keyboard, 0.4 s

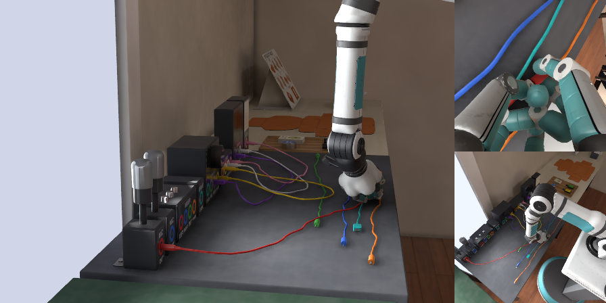R 366 516 1774, 36 71 61, 93 -21 -30, 18, tips 0 13 125, 19 -7 149, 12 16 149, 15 -10 104, 23 8 80. Base. Camera 519, 0 21 98, 100 0 0

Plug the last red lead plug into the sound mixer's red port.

> x1 middle -3 -5 -6
